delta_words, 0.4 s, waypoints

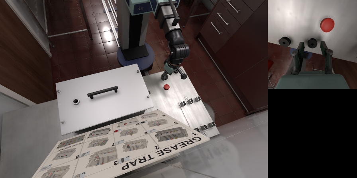R 251 738 439, 0 100 0, -78 0 -62, 52. Camera 767, 5 91 42, 100 -6 0

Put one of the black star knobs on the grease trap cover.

R down 16
